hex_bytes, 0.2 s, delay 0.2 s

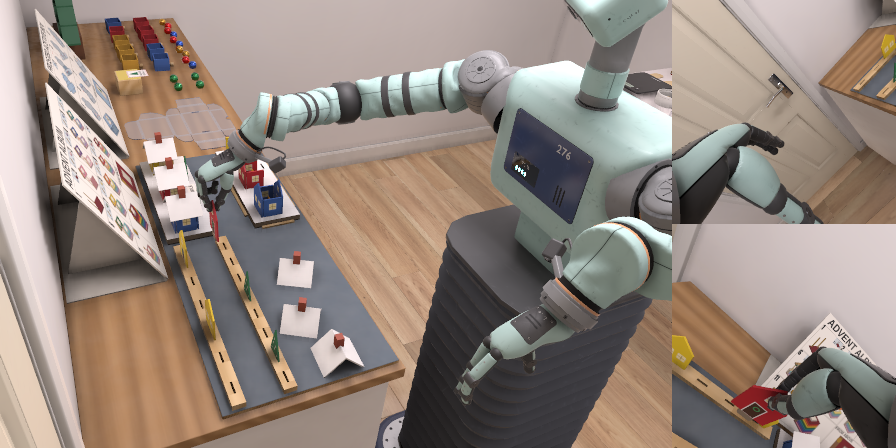R -177 657 901, -8 100 -3, -95 -8 -30, 0, tips 13 34 105, 14 45 106, 6 37 55. L 240 564 459, 0 100 0, 91 0 42, 81, tips 13 10 103, 18 -89 104, 3 -90 105. Base. Camera 849, 5 60 80, 100 -8 0

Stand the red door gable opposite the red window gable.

5F96F27A9800800800FFF8008008008008008008008008008047FF7FF800800800000800800800800800800800800800800800800
